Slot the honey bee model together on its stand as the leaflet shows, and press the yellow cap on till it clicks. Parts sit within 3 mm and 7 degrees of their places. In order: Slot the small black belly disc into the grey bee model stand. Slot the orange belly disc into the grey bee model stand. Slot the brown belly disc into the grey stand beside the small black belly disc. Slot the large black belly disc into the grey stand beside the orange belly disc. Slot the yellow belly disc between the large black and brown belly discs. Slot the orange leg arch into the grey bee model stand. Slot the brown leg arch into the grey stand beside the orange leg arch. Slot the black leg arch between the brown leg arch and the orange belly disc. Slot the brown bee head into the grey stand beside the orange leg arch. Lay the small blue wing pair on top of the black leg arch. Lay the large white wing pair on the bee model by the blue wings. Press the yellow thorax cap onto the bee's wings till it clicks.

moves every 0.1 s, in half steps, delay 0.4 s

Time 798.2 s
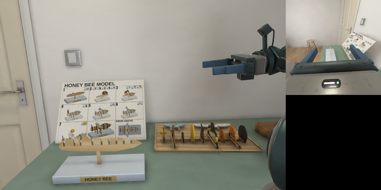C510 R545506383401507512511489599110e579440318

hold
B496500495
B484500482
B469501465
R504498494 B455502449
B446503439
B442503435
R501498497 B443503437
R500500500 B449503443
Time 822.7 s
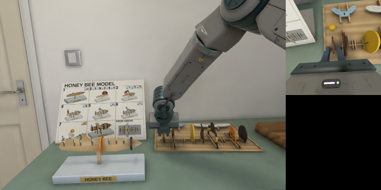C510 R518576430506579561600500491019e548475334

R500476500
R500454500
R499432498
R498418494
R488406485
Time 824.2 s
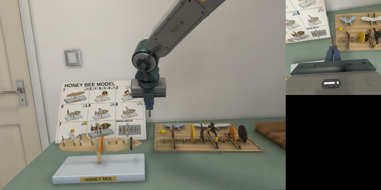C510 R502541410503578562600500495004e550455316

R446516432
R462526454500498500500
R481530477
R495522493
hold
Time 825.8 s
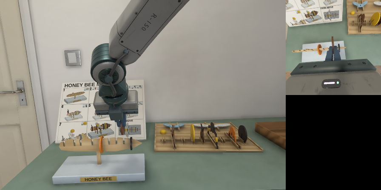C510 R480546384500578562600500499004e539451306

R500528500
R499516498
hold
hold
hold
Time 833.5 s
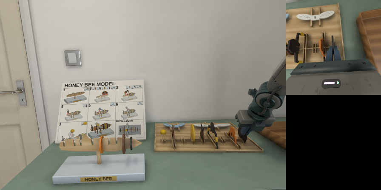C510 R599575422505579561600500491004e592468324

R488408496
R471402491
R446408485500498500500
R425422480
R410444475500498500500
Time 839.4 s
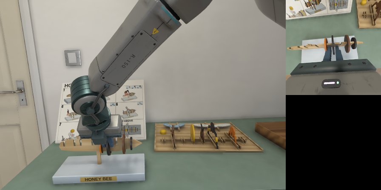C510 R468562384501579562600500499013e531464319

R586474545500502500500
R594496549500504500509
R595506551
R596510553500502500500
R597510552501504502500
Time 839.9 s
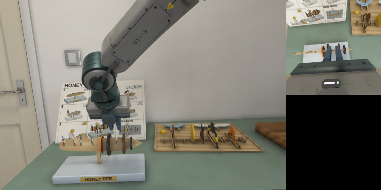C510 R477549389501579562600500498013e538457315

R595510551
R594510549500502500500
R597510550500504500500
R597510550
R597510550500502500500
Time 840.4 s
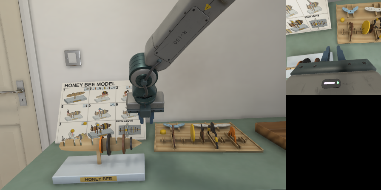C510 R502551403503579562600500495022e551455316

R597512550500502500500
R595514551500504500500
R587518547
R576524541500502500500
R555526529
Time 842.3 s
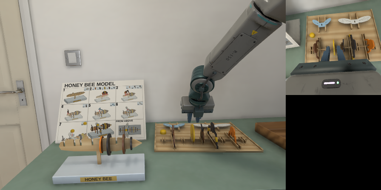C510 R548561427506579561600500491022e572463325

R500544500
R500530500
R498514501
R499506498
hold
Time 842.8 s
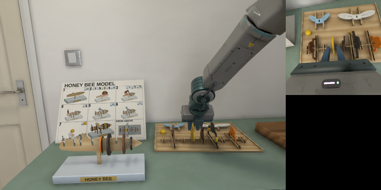C510 R549571427506579561600500490022e571467329

hold
hold
R500500500502500499478
hold
R500500500500500500500
hold
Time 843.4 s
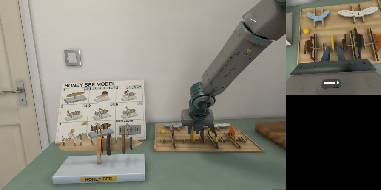C510 R549574427506579561600500490022e570469331

R500486500
R500464500
R500440500
R500424500
R490412495
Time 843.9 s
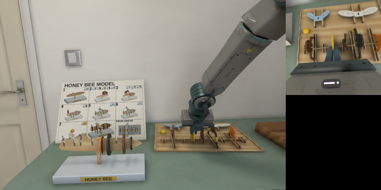C510 R549574427506579561600500490004e569469331

R478404487
R459406474498498501500
R438420465
R422442456500496500500
R410462450
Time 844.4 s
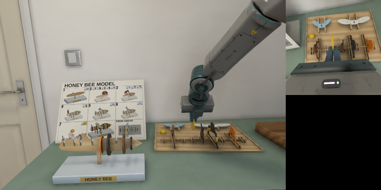C510 R548558427506578562600500490004e572462324

R406478447500496500500
R404490445
R404496445500498500500
R404498445500496500500
R404498445
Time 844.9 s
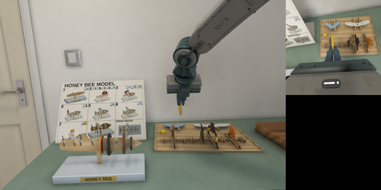C510 R531539417505579562600500492004e568453314

R405500443500496500500
R403502443
R403500443500496500500
R404502447
R411506449498496501500
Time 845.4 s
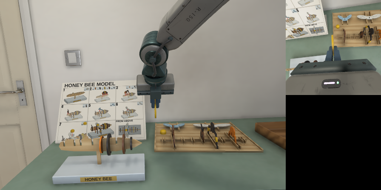C510 R506538402503579562600500495004e556450310

R430514459
R457522475500498500500e477514513
R481522490
R497512497
R499502498
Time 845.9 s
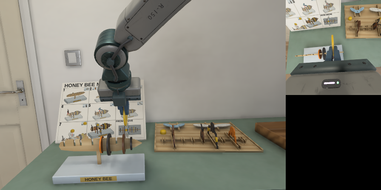C510 R480538388501579562600500499004e544451309

hold
R499500498
R499500498
hold
hold
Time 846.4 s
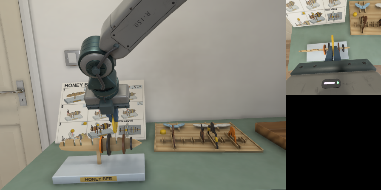C510 R475542384500579562600500499004e541453311

hold
R502510499
R502522499
R500528500502500499500
R500528500
R502528499
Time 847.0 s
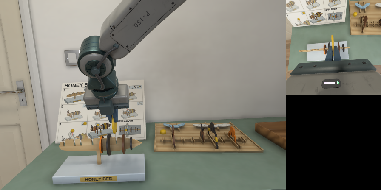C510 R474542384500579562600500499004e541453311

R500526500
R500526500
R500524500
hold
hold
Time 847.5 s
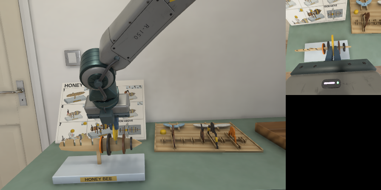C510 R475549384501578562600500499004e539455313

R502500499
hold
R500502500
R500510500
R500520500
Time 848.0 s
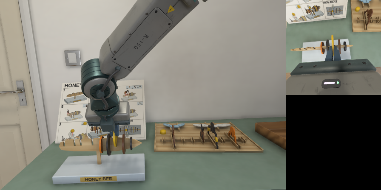C510 R474553384500578562600500499004e537457314

R500526500
R500528500
R500528500
R500524500500500500515
R502514499500500500509
hold
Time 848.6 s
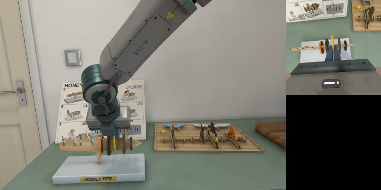C510 R474557384500578562600500499004e536459316

hold
R500494500
R500464500
R505432502
R536428512
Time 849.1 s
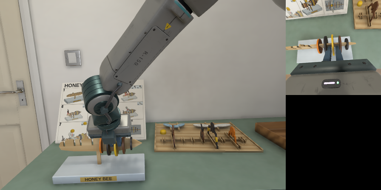C510 R475562384500578562600500499013e535461317

R571446526498502501509
R598474535
R607494536500502500500
R609506537
R609508537500504500500
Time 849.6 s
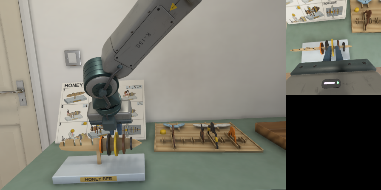C510 R477551385500578562600500499013e539455313

R609508537
R607508538500502500500
R609508537500502500500e549500501
R609508537
R611510537500504500500
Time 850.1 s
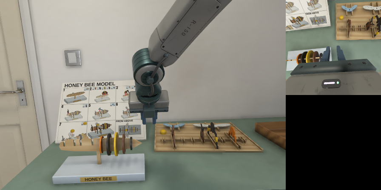C510 R505549395502579562600500497022e553450309

R609510537
R609508537
R609508537500502500500
R611510537500504500500
R609510537
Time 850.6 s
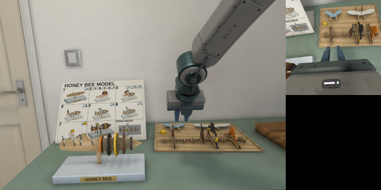C510 R534551404503579562600500495022e565450310

R609510537500502500500
R608512535500502500500
R603518533500504500500
R592522531
R566526523
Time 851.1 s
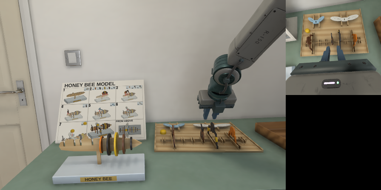C510 R563554414504579561600500493022e579453312

R539526514
R515516505
hold
hold
hold
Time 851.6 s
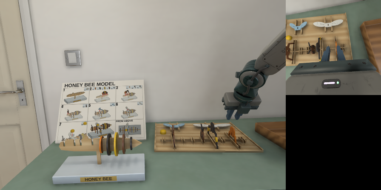C510 R588559423506579561600500490022e595462316

hold
R500516500
R500534500
R500552500
R500556500
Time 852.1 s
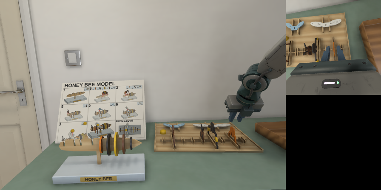C510 R589561423506579561600500491022e596463317

R500548500502498499500
R500534500e468508522
R498518501500500500500e497508510
Re511506502
R502500499
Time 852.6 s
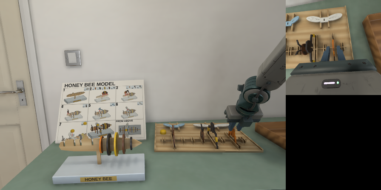C510 R589572423505579561600500491022e591466323

hold
hold
R500500500500500500478
hold
hold
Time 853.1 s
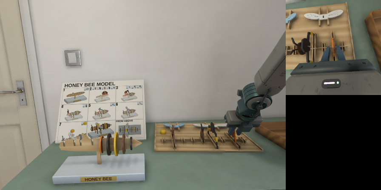C510 R589575423505579561600500491022e588468325

hold
R500498500
R500488500
R500478500e498490490
R500472500e508488487
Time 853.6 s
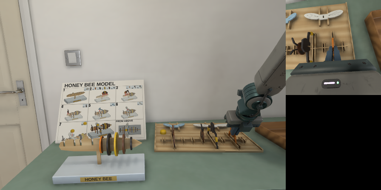C510 R589575423505579561600500491004e588467325

R500468500e523490481
R502448499e542486468
R497426497
R481408494
R461406491
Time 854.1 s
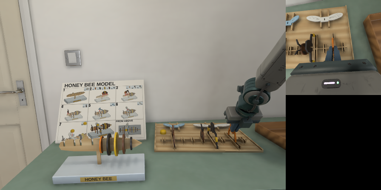C510 R589571423506579561600500491004e588466324

R435418485501498502500
R416438479
R402460476
R395474474
R392486473498498501500
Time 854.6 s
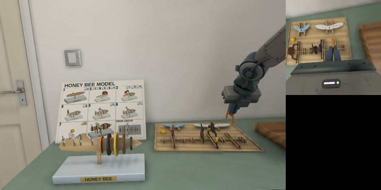C510 R584550422506578562600500491004e595459313

R392494471
R394500472499498498500
R394500472499498498500
R392500471500498500500
R392500471
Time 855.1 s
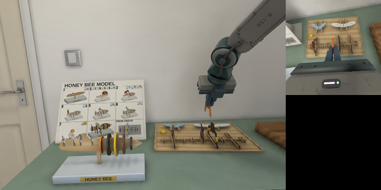C510 R557541415504579562600501493004e582451308

R392500471500498500500
R392500473
R390500472500498500500
R390500472500498500500
R392500471500498500500
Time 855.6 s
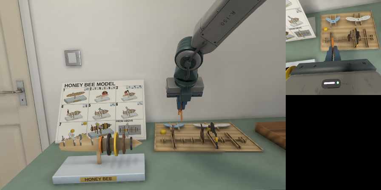C510 R529541407504579562600500494004e567449308

R394500472500498500500
R392500471e454522519
R392502471500498500500
R392500471
R392500471500496500500
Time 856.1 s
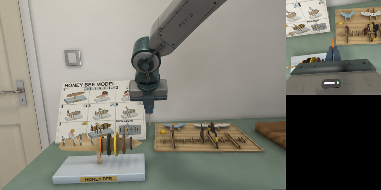C510 R500541400503579562600500496004e554451311

R392500471
R394502472
R392500471
R394504472501498502500
R408520476
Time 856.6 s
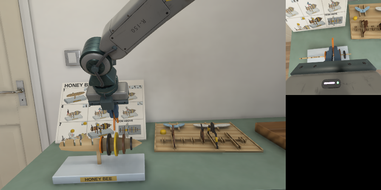C510 R471541392502579562600499498004e540458316

R427538480502498499500
R457546488
R483542495
R501522502
hold
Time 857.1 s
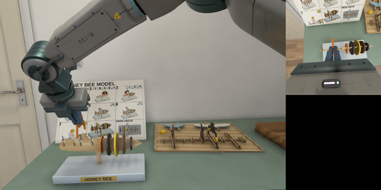C510 R444544386501579562600500499004e522468318

R500500500
hold
hold
R499500498
hold
hold
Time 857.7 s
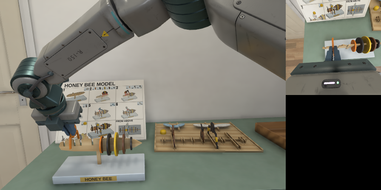C510 R441551385501578562600500499004e516474319

hold
R501510502
R501524502498498501500
R501532502
R501530502
R500528500
R500526500
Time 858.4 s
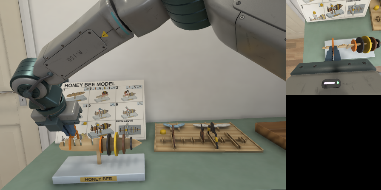C510 R440552385501578562600500499004e516474319

R502516499
hold
R499500498
hold
R499500498
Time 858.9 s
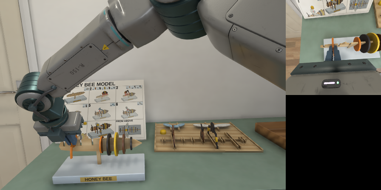C510 R440559385500579562600500500004e515477321

R499506498
R499512498
R500516500
R502514499498500501514
R502510499500500500508
hold
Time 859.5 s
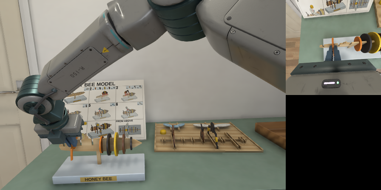C510 R440561385500579562600500500004e514478321

R500500500
R500494500
R501472502
R505446502
R523428511499502503500
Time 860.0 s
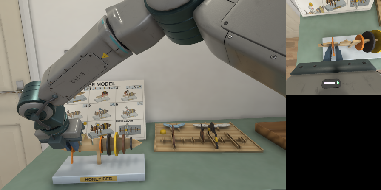C510 R440564385500579562600500500012e514479321

R544426522498502501510
R570452536500502500500
R588484545500502500500
R599504550500504500500
R599506551
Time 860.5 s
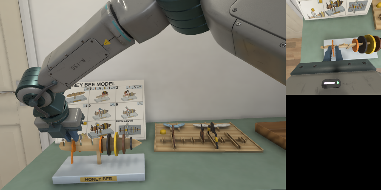C510 R442554386500579562600500500012e517474320

R599504551500504500500
R600506549
R600506549
R599506550500502500500
R599506551500504500500
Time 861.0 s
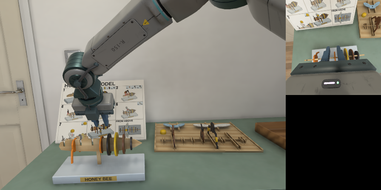C510 R465549397501579562600500497022e532466321

R599506550e555500512
R600504549500504500500
R601504551
R599506551500502500500
R599508550500504500500
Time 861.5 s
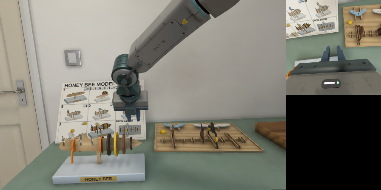C510 R491551410503579562600500495022e546463323

R588520543
R572532536500502500500
R544540522
R520538510
R503522501
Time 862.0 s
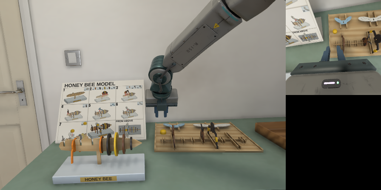C510 R518552424505579561600500492022e560464326

hold
R499500498
hold
R500500500
hold
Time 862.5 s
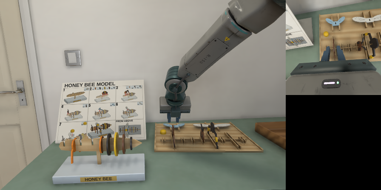C510 R528561429505579561600500491022e564468330

hold
R502500499
R503502501
R503514501
R503528503501502497500
R501542502
R501546502
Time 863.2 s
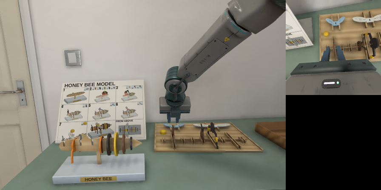C510 R528561429505579561600500491022e564468330

R500540500
R502528499
R500514500
R500506500
hold
